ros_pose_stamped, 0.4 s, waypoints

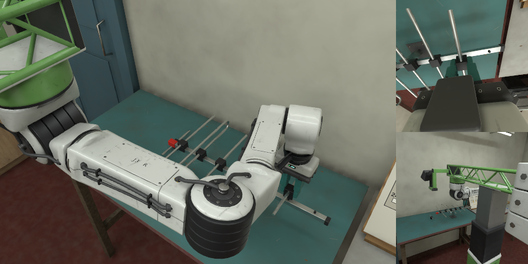R 700 -365 958, 0 0 -100, 0 -100 0, 25. Base. Camera 124 -540 1656, 58 49 -65, 60 -80 -5
pose: {position: {x: 0.7003, y: -0.3647, z: 0.9576}, orientation: {x: 1.000, y: -0.001, z: 0.002, w: 0.000}}
gripper: {position: 0.0253}
base: {forward: 0.0000, left: 0.0000, turn_left: 0.000}

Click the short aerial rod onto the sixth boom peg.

pose: {position: {x: 0.7005, y: -0.3634, z: 0.9429}, orientation: {x: 1.000, y: -0.001, z: 0.002, w: 0.000}}
gripper: {position: 0.0000}
